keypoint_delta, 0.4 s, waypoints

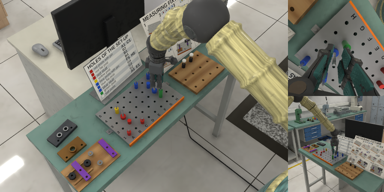R 29 1113 941, 0 100 -1, -22 -1 -98, 20. Camera 1212, -2 79 61, 100 3 0

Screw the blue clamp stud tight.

R501498506482500501518500501
